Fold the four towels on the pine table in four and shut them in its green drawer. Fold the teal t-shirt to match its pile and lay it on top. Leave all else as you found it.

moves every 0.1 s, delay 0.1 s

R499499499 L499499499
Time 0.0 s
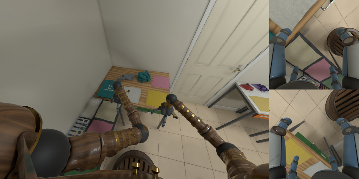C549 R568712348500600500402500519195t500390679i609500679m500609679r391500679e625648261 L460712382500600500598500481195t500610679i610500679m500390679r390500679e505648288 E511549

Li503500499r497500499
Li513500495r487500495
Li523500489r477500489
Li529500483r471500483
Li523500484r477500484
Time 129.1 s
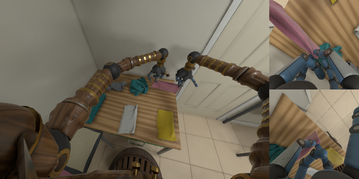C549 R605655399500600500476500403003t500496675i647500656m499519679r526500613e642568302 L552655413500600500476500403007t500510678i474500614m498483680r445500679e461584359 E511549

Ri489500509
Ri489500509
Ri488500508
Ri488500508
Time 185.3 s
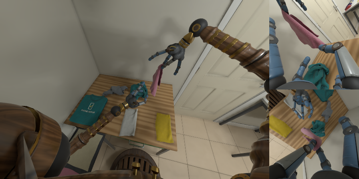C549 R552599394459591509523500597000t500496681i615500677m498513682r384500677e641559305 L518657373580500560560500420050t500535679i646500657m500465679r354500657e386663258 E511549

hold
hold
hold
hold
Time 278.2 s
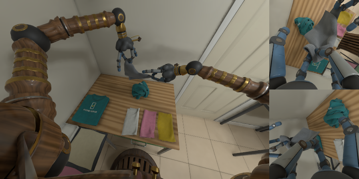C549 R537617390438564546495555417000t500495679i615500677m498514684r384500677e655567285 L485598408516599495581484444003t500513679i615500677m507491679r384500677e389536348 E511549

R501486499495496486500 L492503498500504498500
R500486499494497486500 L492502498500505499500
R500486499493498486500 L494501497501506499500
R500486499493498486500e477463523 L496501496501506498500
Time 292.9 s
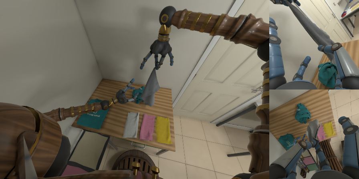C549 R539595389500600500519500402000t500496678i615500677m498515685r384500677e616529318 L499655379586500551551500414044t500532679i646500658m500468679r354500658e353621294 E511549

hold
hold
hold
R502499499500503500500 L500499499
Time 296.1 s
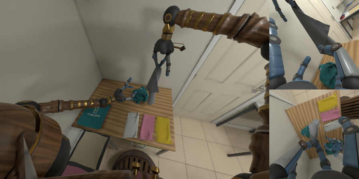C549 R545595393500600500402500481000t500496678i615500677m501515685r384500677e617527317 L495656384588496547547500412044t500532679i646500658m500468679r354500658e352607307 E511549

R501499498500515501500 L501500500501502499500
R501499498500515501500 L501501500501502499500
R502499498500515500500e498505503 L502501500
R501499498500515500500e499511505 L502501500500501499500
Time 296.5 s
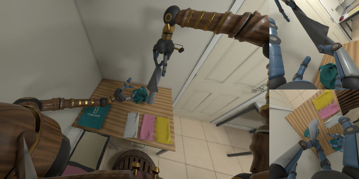C549 R545595393500600500400500504000t500496678i615500677m502515684r384500677e617527317 L495656384589494545545500410044t500532679i646500658m500468679r354500658e354606310 E511549

R501499498500515500500 L501500500501502499500
R501499498500515500500 L501500500501502499500
R501499498500516500500 L501501499501502499500
R501499498500516500500 L501500499
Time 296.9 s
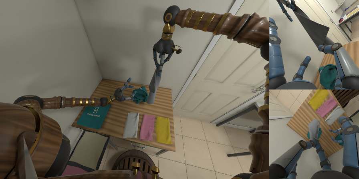C549 R545595393500600500404500528000t500496678i615500677m502514684r384500677e617528317 L495657385590493542542500409044t500532679i646500658m500468679r354500658e355604313 E511549

R501499498500515500500 L501500500500501499500
R501499498500515500500 L501500500500502499500
R501499499500515500500e496496501 L501500500501502499500
R501499499501515500500 L501501500501501499500
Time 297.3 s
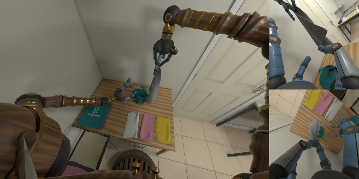C549 R545595393500600499413500550000t500496678i615500677m503514684r384500677e616526317 L495657385591491540540500408044t500532679i646500658m500468679r354500658e356603316 E511549

R501499498501515500500e499506503 L501501500501501499500
R501499497500515500500e501514505 L501500500
R502499498500515500500 L502500500500501499500
R502499499500516500500 L502500500500501499500
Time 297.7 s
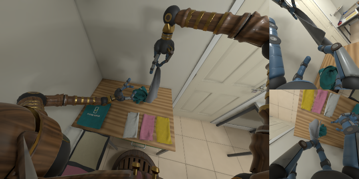C549 R545595393500600500427500569000t500496678i615500677m503514684r384500677e617528317 L495658386592489538539500408044t500532679i646500658m500468679r354500658e358603317 E511549

R501499498500516500500 L501501500501501499500
R500499498500515500500 L500501500501501499500
R501499498500515500500 L501500499500501499500
R501499498500515501500 L501500500500501499500
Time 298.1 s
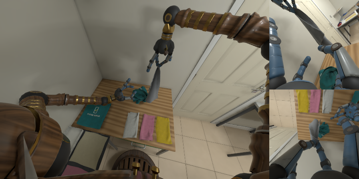C549 R544595393500600500446501584000t500496678i615500677m503514684r384500677e617527317 L495658386592487537537500407044t500532679i646500658m500468679r354500658e359603319 E511549

R501499498500515501500e497496500 L501501500501502499500
R502499498500515500500 L502501500501502499500
R501498498500515500500e498506504 L501500500501501499500
R501499498501515500500e501515506 L501500500501501499500
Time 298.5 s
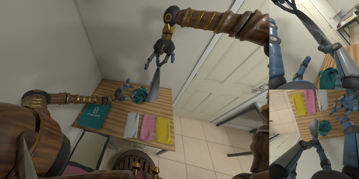C549 R545595393500600499467500594000t500496678i615500677m504514684r384500677e617526317 L495659387593486534535500406044t500532679i646500658m500468679r354500658e361603321 E511549

R502499499501515500500 L501500500500501499500
R501500499500516500500 L502500500500501499500
R501499498500515500500 L501500499501501499500
R500499498500512500500 L501500499501501499500
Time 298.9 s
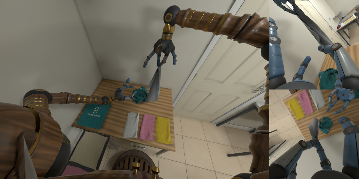C549 R544595393500600500491500600000t500496678i615500677m504514684r384500677e617528317 L495659387593484533533500406044t500532679i646500658m500468679r354500658e362603322 E511549

R501498498500508500500
R501499498500504500500 L501500499
hold
L501499499
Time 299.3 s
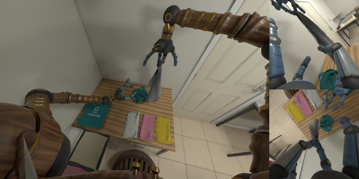C549 R545595393500600500501500600000t500496678i615500677m504514684r384500677e617527317 L495660387593483532533500405044t500532679i646500658m500468679r354500658e362603322 E511549

hold
hold
hold
hold
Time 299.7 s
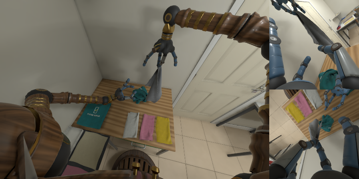C549 R544595393500600500501500600000t500496678i615500677m504514684r384500677e617527317 L495660387593483532533500405044t500532679i646500658m500468679r354500658e362603322 E511549

hold
hold
hold
hold
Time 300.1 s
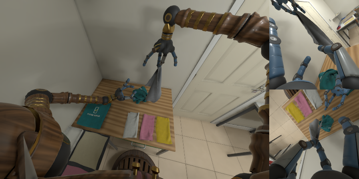C549 R544595393500600500501500600000t500496678i615500677m504514684r384500677e617527317 L495660387593483532533500405044t500532679i646500658m500468679r354500658e362603322 E511549

hold
hold
hold
hold
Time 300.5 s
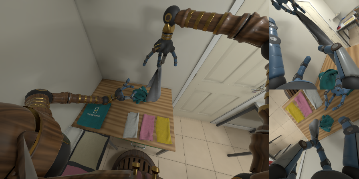C549 R544595393500600500501500600000t500496678i615500677m504514684r384500677e617527317 L495660387593483532533500405044t500532679i646500658m500468679r354500658e362603322 E511549

hold
hold
hold
hold
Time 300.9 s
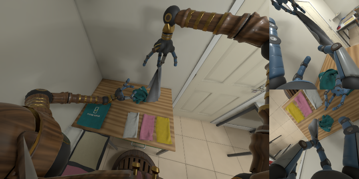C549 R544595393500600500501500600000t500496678i615500677m504514684r384500677e617527317 L495660387593483532533500405044t500532679i646500658m500468679r354500658e362603322 E511549

hold
hold
hold
hold
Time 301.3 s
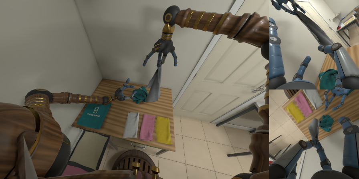C549 R544595393500600500501500600000t500496678i615500677m504514684r384500677e617527317 L495660387593483532533500405044t500532679i646500658m500468679r354500658e362603322 E511549

hold
hold
hold
hold
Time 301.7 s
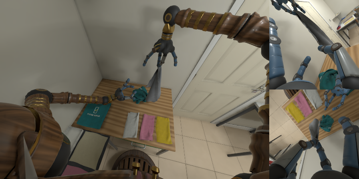C549 R544595393500600500501500600000t500496678i615500677m504514684r384500677e617527317 L495660387593483532533500405044t500532679i646500658m500468679r354500658e362603322 E511549

hold
hold
hold
hold
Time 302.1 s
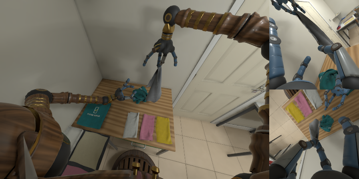C549 R544595393500600500501500600000t500496678i615500677m504514684r384500677e617527317 L495660387593483532533500405044t500532679i646500658m500468679r354500658e362603322 E511549

hold
hold
hold
hold
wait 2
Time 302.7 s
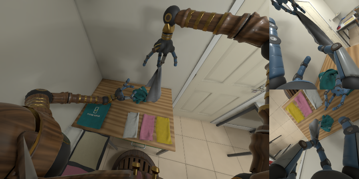C549 R544595393500600500501500600000t500496678i615500677m504514684r384500677e617527317 L495660387593483532533500405044t500532679i646500658m500468679r354500658e362603322 E511549

hold
hold
hold
hold
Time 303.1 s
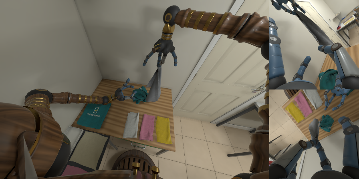C549 R544595393500600500501500600000t500496678i615500677m504514684r384500677e617527317 L495660387593483532533500405044t500532679i646500658m500468679r354500658e362603322 E511549

hold
hold
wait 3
L505499499500501499500
L510499500
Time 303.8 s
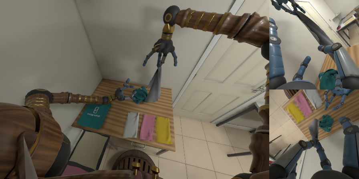C549 R544595393500600500501500600000t500496678i615500677m504514684r384500677e617527317 L496660387593483532532500405044t500532679i646500658m500468679r354500658e363604323 E511549

L515500502501501499500
L518500503501502498500
L520500503501502498500
L520501502500502498500e520507515
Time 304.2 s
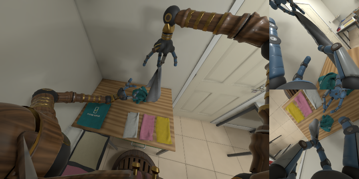C549 R544595393500600500501500600000t500496678i615500677m504514684r384500677e617527317 L503660389594480529529500404044t500532679i646500658m500468679r354500658e369607326 E511549

L519501502500502498500
L520500503501502498500
L520499503501502498500
L519500502501502498500
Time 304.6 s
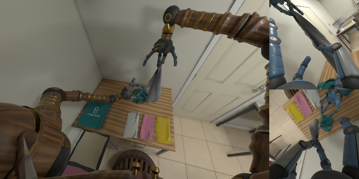C549 R544595393500600500501500600000t500496678i615500677m504514684r384500677e617527317 L511660391594476525526500403044t500532679i646500658m500468679r354500658e376610331 E511549

L516500501501502498500
L511500501
L506499500
hold
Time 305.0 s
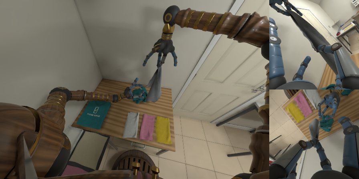C549 R544595393500600500501500600000t500496678i615500677m504514684r384500677e616527317 L516660391594474523524500403044t500532679i646500658m500468679r354500658e380612333 E511549

hold
hold
hold
hold
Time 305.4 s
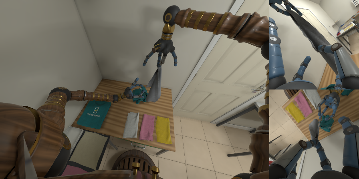C549 R544595393500600500501500600000t500496678i615500677m504514684r384500677e617527317 L516660391594474524524500403044t500532679i646500658m500468679r354500658e380612333 E511549

hold
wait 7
L502497497500499500500
L503495495500498500500
L503492492500496500500
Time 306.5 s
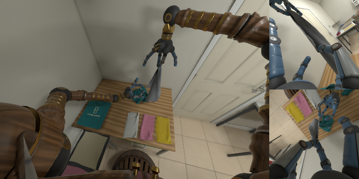C549 R544595393500600500501500600000t500496678i615500677m504514684r384500677e617527317 L517660391593474525525500403044t500532679i646500658m500468679r354500658e379613332 E511549

L504491491500495500500
L506491493500496500500
L508492496500497500500
L510494499500498500500
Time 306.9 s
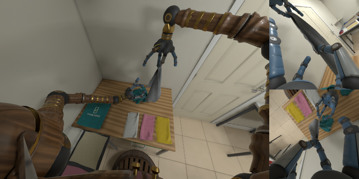C549 R544595393500600500501500600000t500496678i615500677m504514684r384500677e617527317 L519656389592474530531500405044t500532679i646500658m500468679r354500658e377616328 E511549

L512496502
L512496503
L512496503e511500509
L512496502e511500509
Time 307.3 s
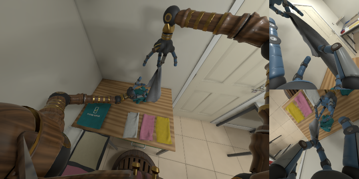C549 R544595393500600500501500600000t500496678i615500677m504514684r384500677e617527317 L523655390591474531532500405044t500532679i646500658m500468679r354500658e379617330 E511549

L512496502
L510496501
L507497501
L503498500
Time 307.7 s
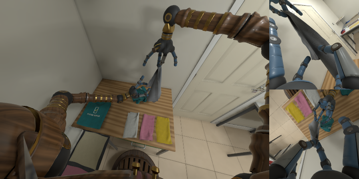C549 R544595393500600500501500600000t500496678i615500677m504514684r384500677e617527317 L528653392591474531532500405044t500532679i646500658m500468679r354500658e382618331 E511549

hold
hold
hold
hold
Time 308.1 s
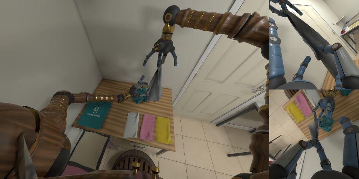C549 R544595393500600500501500600000t500496678i615500677m504514684r384500677e617527317 L528653392591474531533500405044t500532679i646500658m500468679r354500658e382618331 E511549

hold
Lt500495500m500505500
hold
Lt500495500m500506500
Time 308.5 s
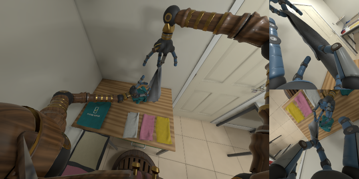C549 R544595393500600500501500600000t500496678i615500677m504514684r384500677e617527317 L528653392591474531533500405040t500529679i646500658m500470679r354500658e382618331 E511549

Lt500495500m500506500
Lt500495500m500506500
Lt500495500m500506499
Lt500495500m500506499
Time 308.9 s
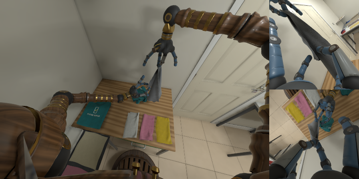C549 R544595393500600500501500600000t500496678i615500677m504514684r384500677e617527317 L528653392591474531533500405027t500523679i646500658m500477679r354500658e382618331 E511549

Lt500495500m500506500
Lt500495500
Lt500495500m500505500
Lt500495500m500506500
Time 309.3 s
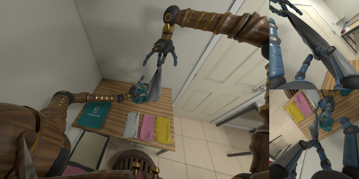C549 R544595393500600500501500600000t500496678i615500677m504514684r384500677e617527317 L528653392591474531533500405015t500517679i646500658m500483679r354500658e382618331 E511549

Lt500495500m500506500
Lt500495500m500506500
Lt500495500m500506499
Lt500495500m500507501
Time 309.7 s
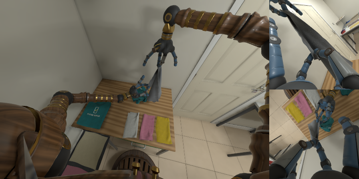C549 R544595393500600500501500600000t500496678i615500677m504514684r384500677e617527317 L528653392591474531533500405003t500511679i646500658m500489680r354500658e382618331 E511549

Lt500494499m500508500
Lt500492500m500510499
Lt500491498m500508496
Lt500488493i498500502m501518492r504500503
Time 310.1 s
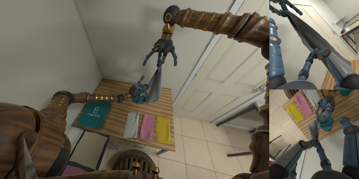C549 R544595393500600500501500600000t500496678i615500677m504514684r384500677e617527317 L528653392591474531533500405001t500510683i646500658m499490684r354500658e382618331 E511549

Lt500484489i494500505m501526486r508500506
Lt500482488i490500508m501529484r508500506
Lr508500506
Li492500506r508500506
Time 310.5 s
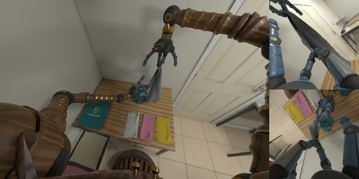C549 R544595393500600500501500600000t500496678i615500677m504514684r384500677e617527317 L528653392591474531533500405000t500512682i639500664m500494682r362500663e382618331 E511549

Li492500506r508500505
Li492500505r508500505
Li492500505r508500505
Li493500504r508500504
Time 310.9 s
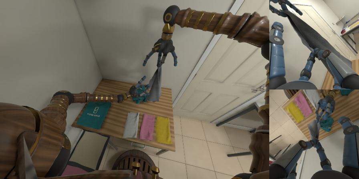C549 R544595393500600500501500600000t500496678i615500677m504514684r384500677e617527317 L528653392591474531533500405000t500512682i629500670m500494682r371500669e382618331 E511549

Li493500504r508500504
Li494500503r507500504
Li495500502
Li496500502r504500503
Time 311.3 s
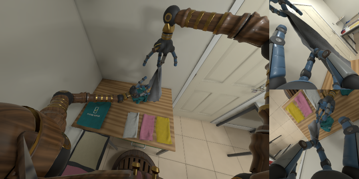C549 R544595393500600500501500600000t500496678i615500677m504514684r384500677e617527317 L528653392591474531533500405000t500512682i621500675m499494682r380500674e382618331 E511549

Li496500502r504500502
Li496500502
Li497500501
hold
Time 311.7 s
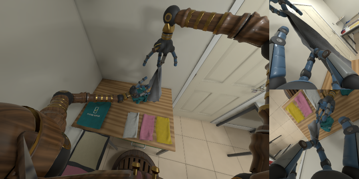C549 R544595393500600500501500600000t500496678i615500677m504514684r384500677e617527317 L528653392591474531533500405000t500512682i617500677m499494682r384500677e382618331 E511549

hold
hold
hold
hold
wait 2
